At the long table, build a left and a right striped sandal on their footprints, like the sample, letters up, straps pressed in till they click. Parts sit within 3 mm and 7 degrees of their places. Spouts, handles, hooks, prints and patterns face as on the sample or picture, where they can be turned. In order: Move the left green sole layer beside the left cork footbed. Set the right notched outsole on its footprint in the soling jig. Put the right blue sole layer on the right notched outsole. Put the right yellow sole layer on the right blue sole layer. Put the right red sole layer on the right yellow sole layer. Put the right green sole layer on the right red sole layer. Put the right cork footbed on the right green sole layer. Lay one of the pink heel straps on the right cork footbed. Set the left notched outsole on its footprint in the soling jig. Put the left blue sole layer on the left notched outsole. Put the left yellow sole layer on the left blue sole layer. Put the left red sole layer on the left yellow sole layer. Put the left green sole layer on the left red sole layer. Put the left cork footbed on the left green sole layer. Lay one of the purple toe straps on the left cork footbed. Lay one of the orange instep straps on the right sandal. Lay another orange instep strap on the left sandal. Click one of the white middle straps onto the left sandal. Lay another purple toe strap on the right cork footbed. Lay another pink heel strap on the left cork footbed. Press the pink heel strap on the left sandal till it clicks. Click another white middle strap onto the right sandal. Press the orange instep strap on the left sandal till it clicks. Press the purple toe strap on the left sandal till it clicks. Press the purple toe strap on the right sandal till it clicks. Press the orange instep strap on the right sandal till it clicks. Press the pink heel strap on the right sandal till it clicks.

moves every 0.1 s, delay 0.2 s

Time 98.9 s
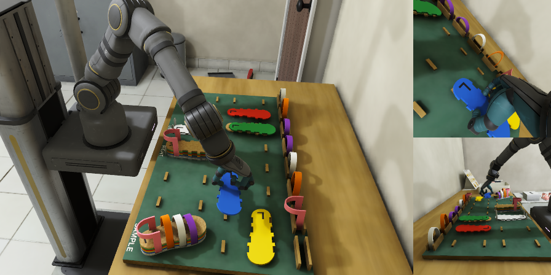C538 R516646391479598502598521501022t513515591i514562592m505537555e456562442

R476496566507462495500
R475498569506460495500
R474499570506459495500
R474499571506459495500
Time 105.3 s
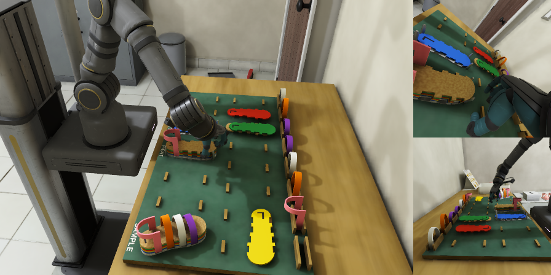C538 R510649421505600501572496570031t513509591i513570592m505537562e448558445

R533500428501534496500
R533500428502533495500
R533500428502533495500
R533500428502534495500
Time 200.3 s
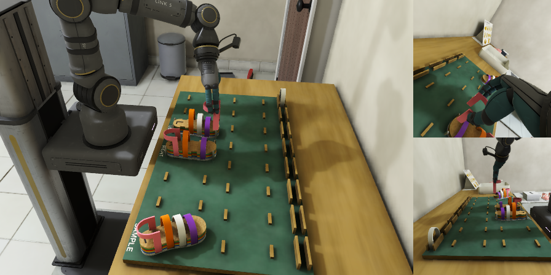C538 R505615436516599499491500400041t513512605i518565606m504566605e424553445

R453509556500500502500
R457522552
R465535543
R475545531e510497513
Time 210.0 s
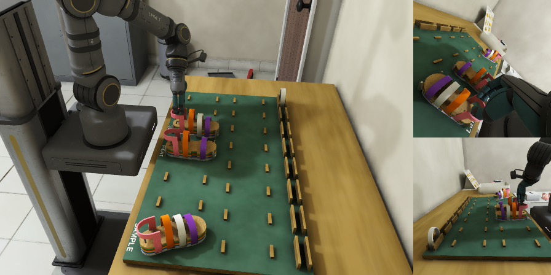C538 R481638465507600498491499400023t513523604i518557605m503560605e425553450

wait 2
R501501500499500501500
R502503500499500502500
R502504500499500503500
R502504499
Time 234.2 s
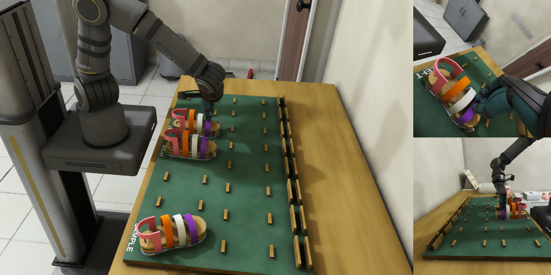C538 R502644462500600500507500600006t513530604i518549605m504549604e438555444

Ri500495498m500498500
R500501499t500503498i500499499m500500501
R500499497t500501500i501500500m500501501
R499497492t499499500i500501500
R498495481t500498501i500502501m500502501
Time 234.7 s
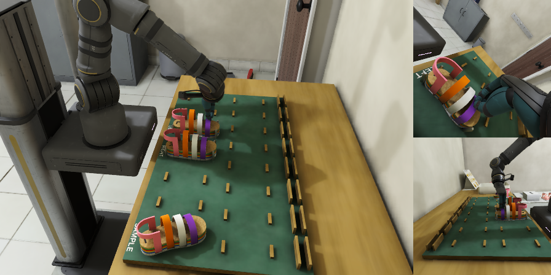C538 R502644462500600500507500600000t514535603i517544604m504545604e438555444

R497494469t499495502i500504501m500503501
R495495456500501500500
R494497447
R494499446
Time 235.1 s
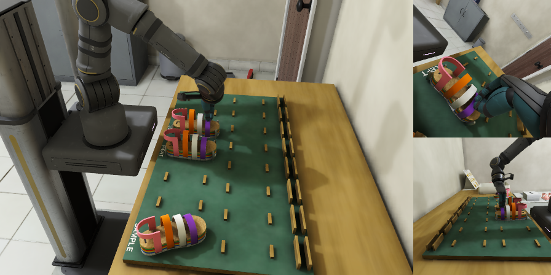C538 R502642458500600500507500600001t513533603i517547605m504547605e438555444

R494501450
R496502462
R497504474
R499507485
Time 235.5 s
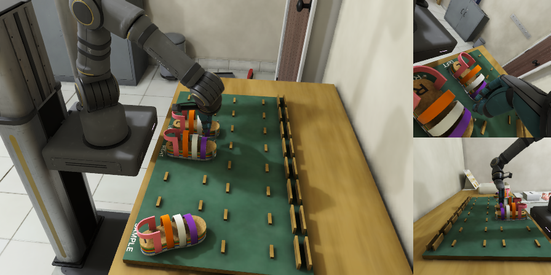C538 R500642442500600500508500600006t512530605i518549605m504549605e438556439

R500511493
R500513497
R500515499
R500515499t500498500m500499500
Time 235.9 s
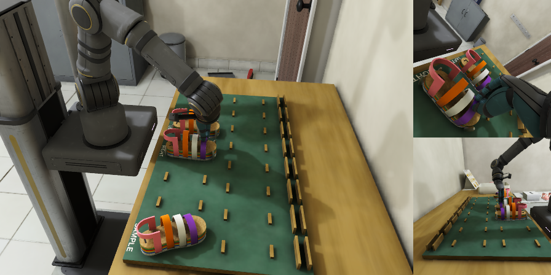C538 R499643436500600500508500600006t512531605i518549605m504549605e439557436

hold
Rm500498500
R502501499500500500500
Rt501498501
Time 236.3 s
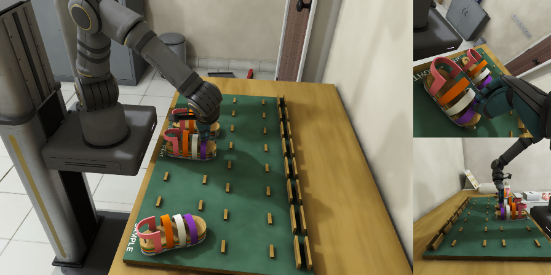C538 R499644436501600500508500600006t512531604i518549605m503550605e439557436

Rt501497501m500498500
hold
Rm500498500
hold
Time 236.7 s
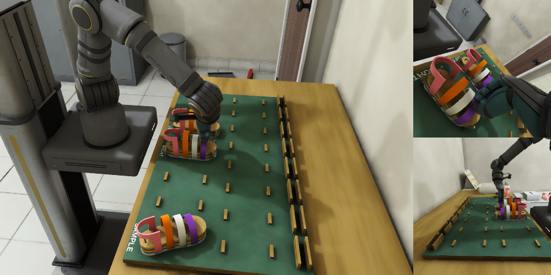C538 R500644436501600500508500600006t513530604i518549605m503549605e439557436

Rt500498501
hold
R501499499m500499500
R500496499
R497490499
R489482500t500501500
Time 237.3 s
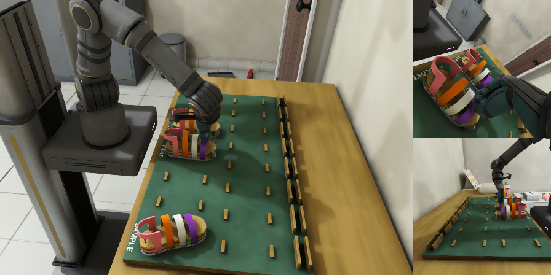C538 R500643436501600500508500600007t513529605i518549605m503549605e439557436

R479478501500501501500m500501500
R470481501
R467487501
R471494500
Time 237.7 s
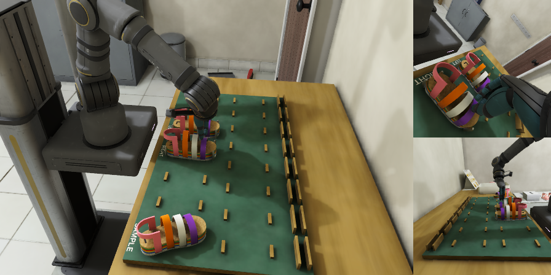C538 R496638436500600500508500600007t513529605i518549605m503548605e435555442

R480500500
R489507500
R495512500
R499515501
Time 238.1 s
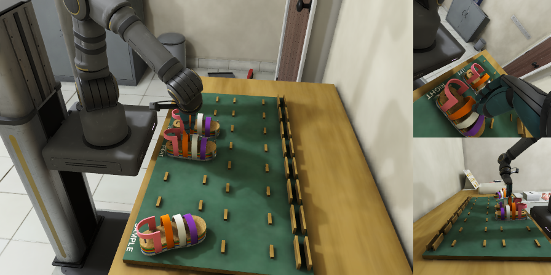C538 R487636436500600500509500600007t513529605i518549605m503549605e431553448

R500515500
R500514500t500501499
hold
Rt500502499
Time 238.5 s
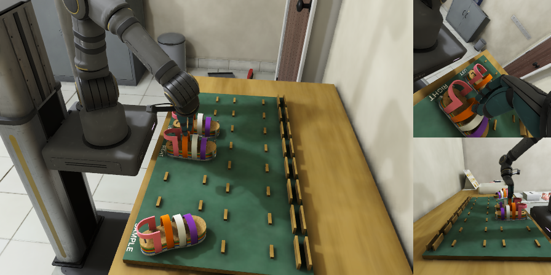C538 R487638436500600500509500600009t513528605i518549605m503550605e431553447

Rt500505499i500499500m500500501
Rt501508498i500496499m500499500
hold
R500510499i500497499
R500503499t501503499i500500499m500502500
R500496499t501496500i500507500m500506501
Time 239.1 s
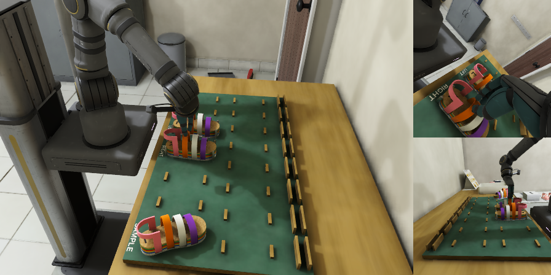C538 R487638436501600500509500600010t512528604i518549605m503551604e431553447

R500493499t500491500i500510500m500509501
R498490500500500500500t500489501i500510501
R493490502499501499500
R486492504498501498500t500497500i500502500
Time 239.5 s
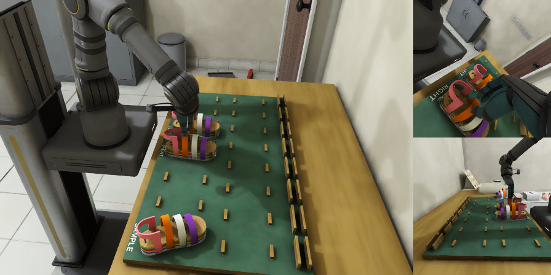C538 R486637436500600500509500600021t513523604i518557605m503557605e431553448

R480497505496501497500
R479501505496501496500
R484504504497501497500
R490506502
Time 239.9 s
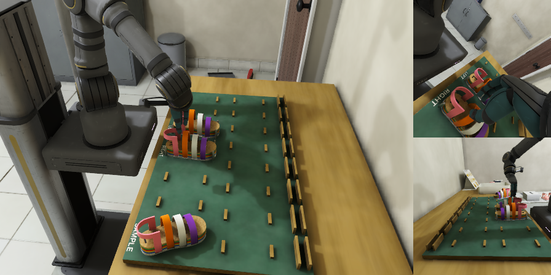C538 R482635437502600497510503599029t512519604i518560605m503560605e428553454

hold
R498503500
hold
hold
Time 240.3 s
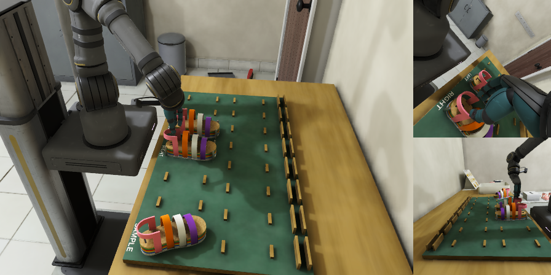C538 R479637438504600495511504599029t512519604i518560605m503560605e425553459

hold
R500504500499500500500
R500507500
R500509500
R500507499500500501500
R502505497503499503500
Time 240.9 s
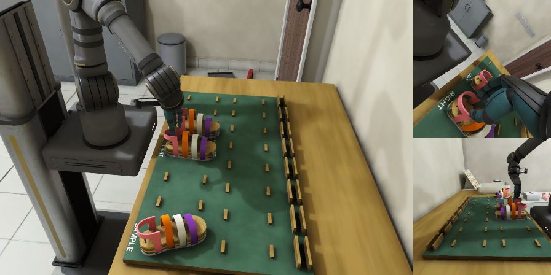C538 R479638438505600494511505599029t512519604i518560605m503560605e425553459

R504504495505499505500
R504503495505499505500
Rm500502501
Rt500500501i500499500
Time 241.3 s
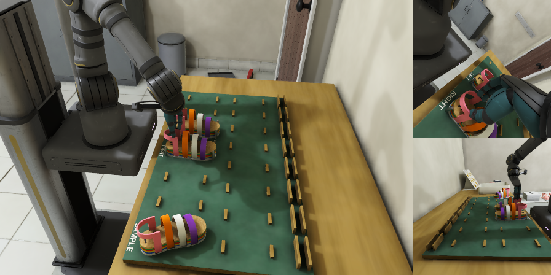C538 R479639438502600497510503599028t512519604i518561605m503559605e427552456

hold
Rt501499501
Ri500498500m500503501
R501503500
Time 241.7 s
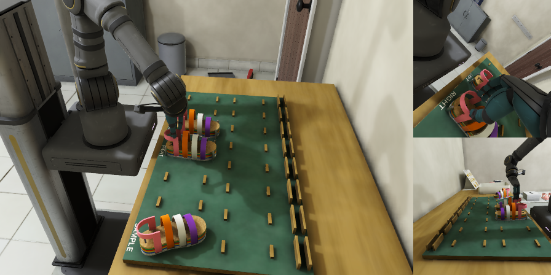C538 R479639437500600499509501600028t512519604i518561605m503559605e428553453

R501506500
R501509500
R501512500m500504501
R501513500
R501513499m500505502
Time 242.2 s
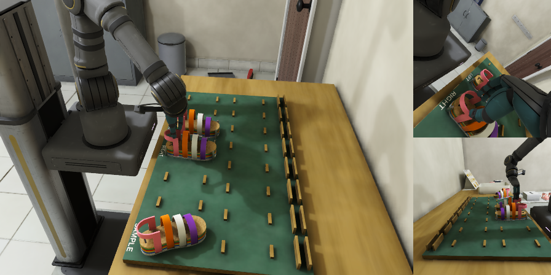C538 R479639437500600499509501600028t513519605i518560605m503558605e428553453

R501513499
R502500499500500500500i500499501m500506503
Rm500507503
hold
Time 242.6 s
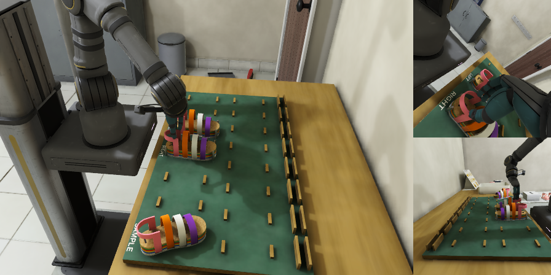C538 R479639437500600500509500600028t513518605i518560605m504558604e429553452

R501501500m500507502
Rt500499500
R501500500t500495499i499502500m500511501
R501496500t500488499i499509499m500518500
R501489500t500481499i499516499m500525499
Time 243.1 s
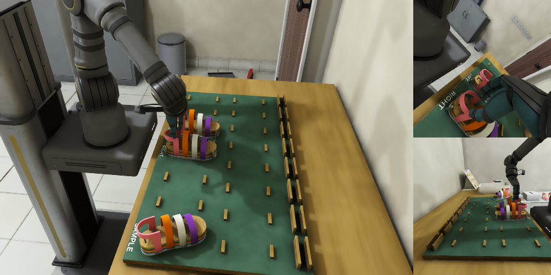C538 R480639437500600500509500600029t513519605i518561606m504560605e428553453

R500478498t500487500i499515499m500524498
R500467493t500494500i500508500m500505499
R499458484i501501500m500495500
R499455479i501498500m500491501
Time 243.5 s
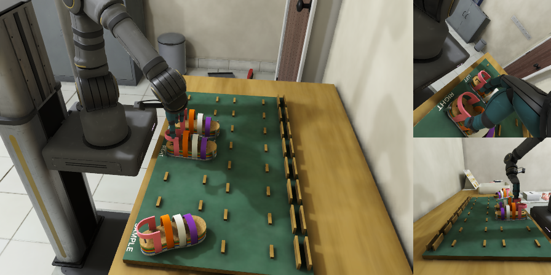C538 R480635437500600500510500600065t513503604i517577605m504585605e428553454

R498457476
R498465479
R499475483
R499485488
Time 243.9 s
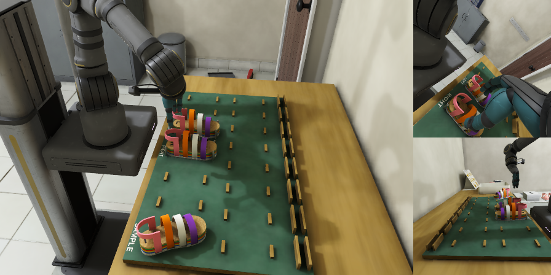C538 R479622431500600500509500600061t513503604i518576605m504576605e426552456

R500492493
hold
hold
hold
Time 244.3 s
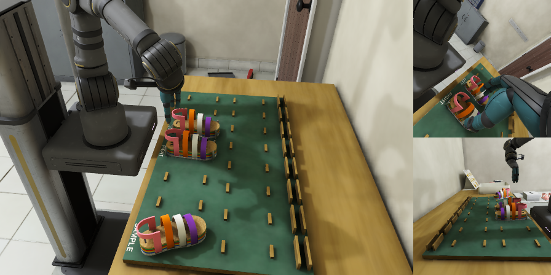C538 R479617427500600500509500600060t513503604i518576605m504576605e426552455

hold
hold
hold
hold
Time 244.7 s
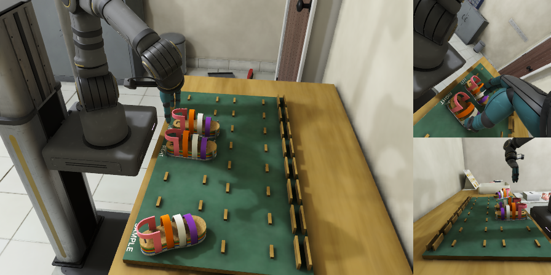C538 R479617427500600500509500600060t513503604i518576605m504576605e426552455

hold
hold
hold
hold
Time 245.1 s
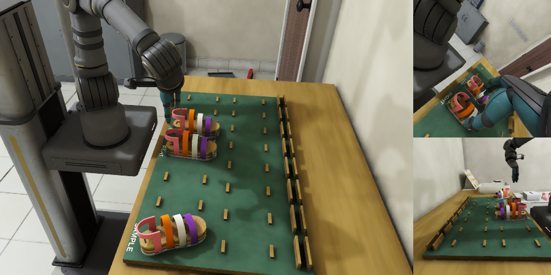C538 R479617427500600500509500600060t513503604i518576605m504576605e426552455

done
